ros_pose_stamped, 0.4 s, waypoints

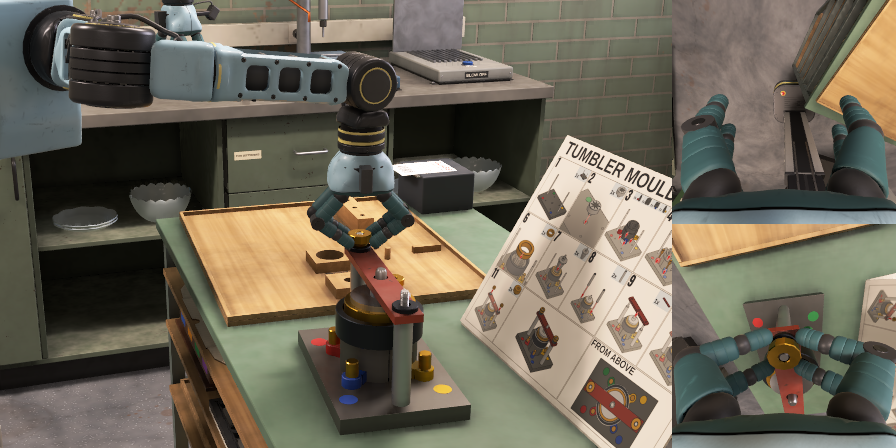R 246 -594 139, 0 0 -100, 81 -58 0, 19, tips 19 -17 109, 19 18 109, -19 18 109, -19 -17 109. L 453 114 247, 0 0 -100, 0 -100 0, 112, tips 19 66 131, 19 -66 131, -19 -66 131, -19 66 131. Base. Camera -579 -1435 576, 64 69 -32, 73 -68 1
right_pose: {position: {x: 0.2461, y: -0.5945, z: 0.1390}, orientation: {x: 0.890, y: 0.456, z: 0.001, w: 0.000}}
right_gripper: {position: 0.0192}
right_thumb: {thumb_x: 0.0186, thumb_y: -0.0175, thumb_z: 0.1091}
right_index: {index_x: 0.0186, index_y: 0.0180, index_z: 0.1092}
right_middle: {middle_x: -0.0186, middle_y: 0.0179, middle_z: 0.1093}
right_ring: {ring_x: -0.0186, ring_y: -0.0175, ring_z: 0.1093}
left_pose: {position: {x: 0.4529, y: 0.1139, z: 0.2472}, orientation: {x: -1.000, y: 0.000, z: 0.001, w: 0.001}}
left_gripper: {position: 0.1117}
left_thumb: {thumb_x: 0.0186, thumb_y: 0.0661, thumb_z: 0.1310}
left_index: {index_x: 0.0186, index_y: -0.0661, index_z: 0.1310}
left_middle: {middle_x: -0.0186, middle_y: -0.0661, middle_z: 0.1310}
left_ring: {ring_x: -0.0186, ring_y: 0.0661, ring_z: 0.1310}
base: {forward: 0.0000, left: 0.0000, turn_left: 0.000}

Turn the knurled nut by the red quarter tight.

right_pose: {position: {x: 0.2463, y: -0.5940, z: 0.1394}, orientation: {x: 0.900, y: 0.436, z: 0.001, w: 0.000}}
right_gripper: {position: 0.0073}
right_thumb: {thumb_x: 0.0186, thumb_y: -0.0104, thumb_z: 0.1092}
right_index: {index_x: 0.0186, index_y: 0.0112, index_z: 0.1092}
right_middle: {middle_x: -0.0186, middle_y: 0.0111, middle_z: 0.1093}
right_ring: {ring_x: -0.0186, ring_y: -0.0108, ring_z: 0.1093}
left_pose: {position: {x: 0.4528, y: 0.1139, z: 0.2473}, orientation: {x: -1.000, y: 0.000, z: 0.001, w: 0.000}}
base: {forward: 0.0001, left: 0.0001, turn_left: 0.000}
